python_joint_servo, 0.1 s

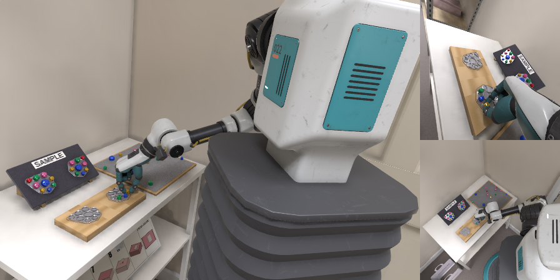R joints -32 37 111 20 -40 19, 300 -380 41, 0 0 -100, 100 0 0, 0, tips 15 35 124, 16 57 125, 7 44 63, -10 42 56, -22 41 51. Torso joints 454. Base. Camera 316 467 591, -27 -88 -38, -96 23 15
arm.servo_j([-0.554, 0.649, 1.931, 0.346, -0.693, 0.340])
arm.gripper.move(0.000)
arm.move_thumb(0.015, 0.035, 0.124)
arm.move_index(0.016, 0.057, 0.125)
arm.move_middle(0.007, 0.044, 0.063)
arm.move_ring(-0.010, 0.042, 0.056)
arm.move_little(-0.022, 0.041, 0.051)
torso.move(0.454)
base.move(0.000, 0.000, 0.000)

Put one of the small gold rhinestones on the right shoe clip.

arm.move_thumb(0.016, 0.041, 0.122)
arm.move_index(0.017, 0.052, 0.123)
arm.move_ring(-0.011, 0.042, 0.056)
arm.move_little(-0.021, 0.041, 0.052)
